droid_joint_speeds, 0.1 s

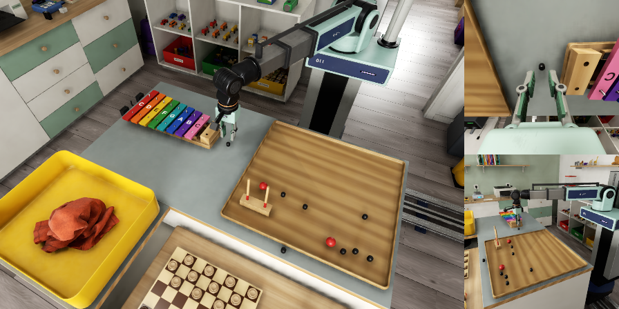R joints 22 89 107 107 0 -89 156, 676 -251 61, 0 -1 -100, 4 -100 1, 26. Torso joints 607. Camera 1326 92 812, -58 -29 -76, -45 89 0

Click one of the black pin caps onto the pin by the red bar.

[0.00, -0.13, 0.002, 0.002, 0.00, 0.13, 0.00, 0.73, 0.000]
